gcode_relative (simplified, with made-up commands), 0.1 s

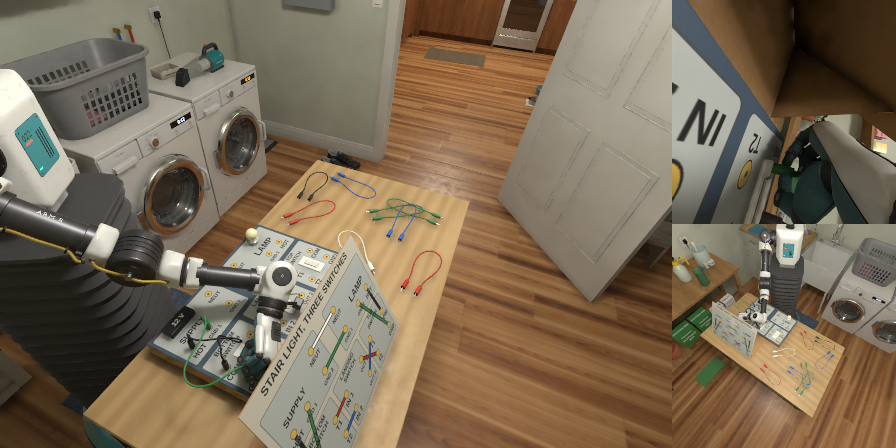R 476 -369 53, -73 -41 -55, 49 -87 0, 0, tips 15 36 105, 18 58 109, 7 45 63, -10 43 56, -22 42 51. Base. Camera 617 -744 830, 9 73 -67, 99 -10 3

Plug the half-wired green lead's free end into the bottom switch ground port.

G91 G1 X-0.2 Y0.1 Z1.0 A0.0 B0.0 C0.0 S0.0
